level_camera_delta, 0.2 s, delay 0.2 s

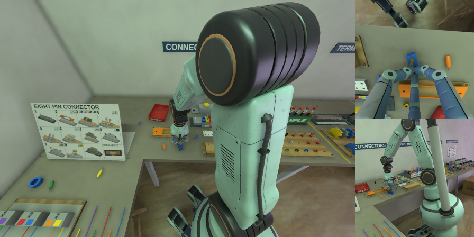R 9 563 381, 1 100 -1, -88 1 47, 0, tips 0 -8 146, 7 4 145, -7 4 145. Base. Head -45 45. Camera 609, 0 71 71, 100 0 0

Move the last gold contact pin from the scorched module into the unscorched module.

R500501500500500500508t500496500i503502500m497502500 B500500500
